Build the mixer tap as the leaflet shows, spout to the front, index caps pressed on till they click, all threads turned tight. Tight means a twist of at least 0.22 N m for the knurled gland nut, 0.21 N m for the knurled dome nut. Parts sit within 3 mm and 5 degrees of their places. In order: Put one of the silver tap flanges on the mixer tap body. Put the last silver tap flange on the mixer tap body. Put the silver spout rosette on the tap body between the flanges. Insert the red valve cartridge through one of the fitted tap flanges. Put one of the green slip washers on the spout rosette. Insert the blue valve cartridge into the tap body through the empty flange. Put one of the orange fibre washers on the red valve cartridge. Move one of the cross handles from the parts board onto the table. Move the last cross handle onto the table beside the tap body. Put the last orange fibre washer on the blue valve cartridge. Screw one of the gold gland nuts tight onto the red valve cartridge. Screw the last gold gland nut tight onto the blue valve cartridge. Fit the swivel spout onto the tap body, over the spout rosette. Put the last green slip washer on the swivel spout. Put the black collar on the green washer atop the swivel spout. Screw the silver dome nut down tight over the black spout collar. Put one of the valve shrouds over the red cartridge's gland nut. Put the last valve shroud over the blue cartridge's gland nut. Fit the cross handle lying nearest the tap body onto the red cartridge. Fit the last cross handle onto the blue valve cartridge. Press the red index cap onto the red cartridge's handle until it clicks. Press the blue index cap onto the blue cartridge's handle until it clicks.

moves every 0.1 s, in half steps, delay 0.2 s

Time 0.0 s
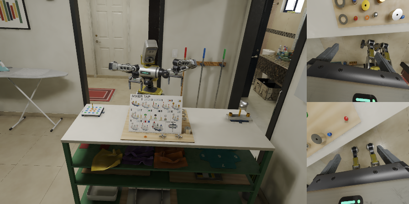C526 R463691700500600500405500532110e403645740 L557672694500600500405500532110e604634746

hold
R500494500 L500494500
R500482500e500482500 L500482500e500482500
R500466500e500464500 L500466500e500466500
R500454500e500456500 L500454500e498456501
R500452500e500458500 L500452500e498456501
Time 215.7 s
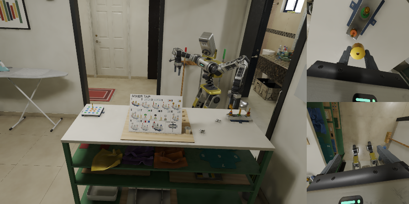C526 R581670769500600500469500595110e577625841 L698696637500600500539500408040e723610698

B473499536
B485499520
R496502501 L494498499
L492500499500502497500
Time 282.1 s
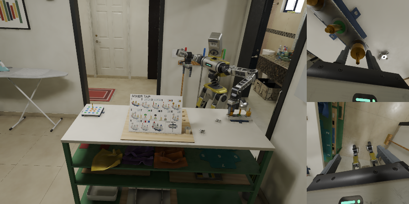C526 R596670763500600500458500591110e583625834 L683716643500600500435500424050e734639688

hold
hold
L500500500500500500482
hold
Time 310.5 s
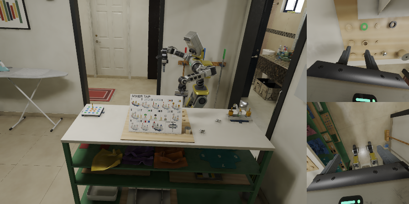C526 R537670801500600500505500600110e558626869 L568698644500600500405500532043e632629672

hold
L500502497
L496512491
L490524480
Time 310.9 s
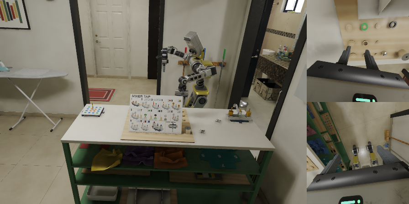C526 R536670801500600500505500600110e558626869 L567698643500600500405500532043e632629672

L484540465
L479550454
L475552452
L475548456
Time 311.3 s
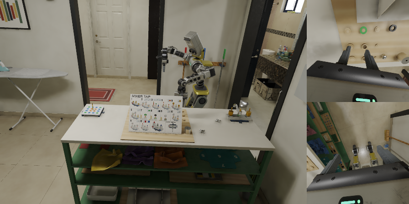C526 R536670801500600500505500600110e558626869 L564704638500600500405500532043e626635670

L481538467
L488526477
L493512488
hold
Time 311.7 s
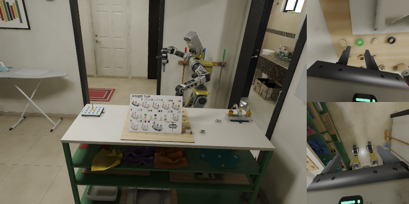C526 R536670801500600500505500600110e558626869 L560714629500600501405500532043e618645669

hold
hold
hold
hold
hold
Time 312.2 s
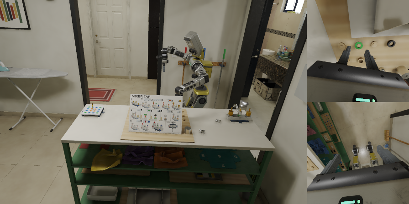C526 R536670801500600500505500600110e558626869 L559714628500600500405500532043e617645669

L502500499
hold
L502500499
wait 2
L498514504
L497530510
L495548511
L496554508
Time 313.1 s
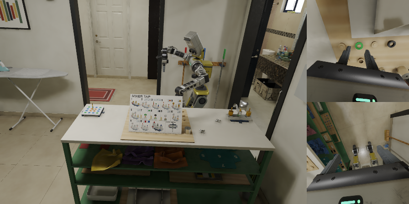C526 R536670801500600500505500600110e558626869 L559716629500600500405500532043e617646669

L498548504
L501534502
L500516500
L500506500
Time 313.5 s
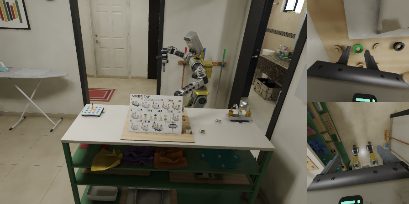C526 R536670801500600500505500600110e558626869 L559727630500600500405500532043e615649669

hold
hold
L500498500500500500482
hold
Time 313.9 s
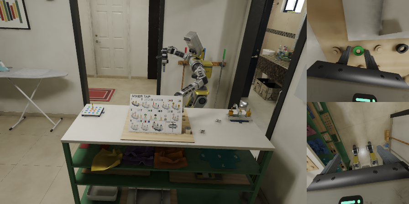C526 R536670801500600500505500600110e558626869 L559728630500600500405500532043e615649669

hold
hold
L500500500500500500495
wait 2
L500484500
L501464502
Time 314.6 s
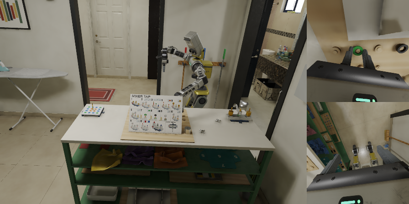C526 R536670801500600500505500600110e558626869 L559728630500600500405500532029e615649669

L509442508500502500500
L519428519500506500500
L532422534500514500500
L544424547502518499500
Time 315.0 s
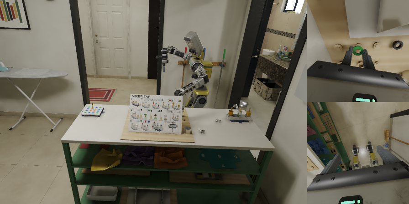C526 R536670801500600500505500600110e558626869 L561717632500600500406500534029e620642669

L547434547502518499500
L542446541502516499500
L531460532503512500500
L520472520501508502500
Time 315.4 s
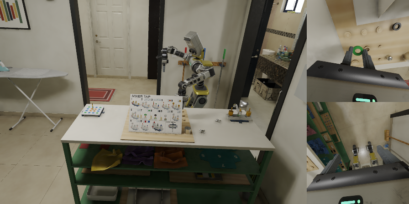C526 R536670801500600500505500600110e558626869 L569703641500600499410500544029e632627673

L510486510500504500500
hold
hold
hold
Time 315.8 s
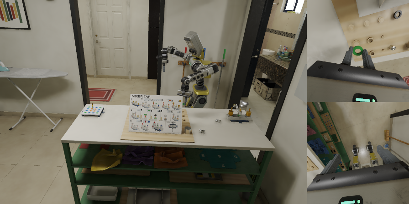C526 R536670801500600500505500600110e558626869 L573698645500600500413500549029e636624674

B499500501
B494500508
B485500521
L504500499 B475499535
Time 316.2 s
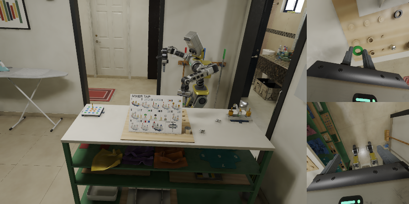C526 R537670801500600500505500600110e559626869 L575698644500600500412500548029e638624674

R505498496 L508500497 B466498548
B459498559
B453497567
L503500500 B450497571
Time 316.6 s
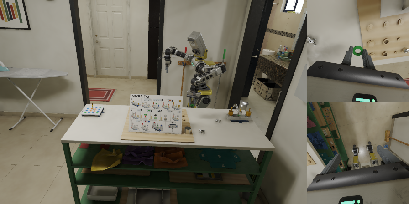C526 R551670787500600500491500600110e563626857 L611698637500600500407500536029e669624676

R503498500 L503498500 B450497572
B452497569
B456497563
B462498554
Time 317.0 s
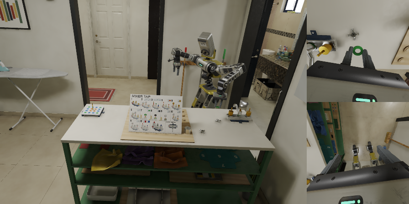C526 R578670769500600500470500595110e574625841 L669698636499600500401499515029e716624687

B471498543
R496502501 L496500501 B480499530
B490500516
R496502501 L494500499
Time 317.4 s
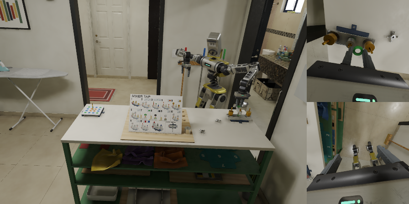C526 R596670762500600500457500590110e583625832 L704698642499600500400499501029e744624699

L494502499
hold
hold
hold
